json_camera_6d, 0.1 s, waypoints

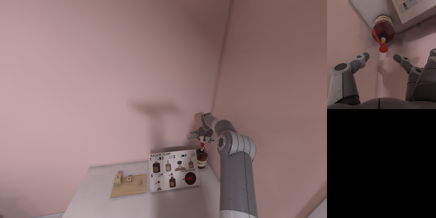R 366 277 979, 16 73 66, -90 -17 41, 67, tips 0 -46 176, 30 125 157, 0 44 179, -30 123 159. Base. Camera 979, 0 -92 -39
{"arm": {"position": [0.366, 0.277, 0.979], "rotation": [-0.416, 0.658, -0.628, -0.895, -0.175, 0.410], "gripper": 0.067, "thumb": [0.000, -0.046, 0.176], "index": [0.030, 0.125, 0.157], "middle": [0.000, 0.044, 0.179], "ring": [-0.030, 0.123, 0.159]}, "base": [0.000, 0.000, 0.000]}

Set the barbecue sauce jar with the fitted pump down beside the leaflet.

{"arm": {"position": [0.356, 0.284, 0.938], "rotation": [-0.402, 0.680, -0.613, -0.900, -0.173, 0.399], "gripper": 0.067, "thumb": [0.000, -0.046, 0.175], "index": [0.030, 0.124, 0.157], "middle": [0.000, 0.043, 0.179], "ring": [-0.030, 0.126, 0.156]}, "base": [0.000, 0.000, 0.000]}
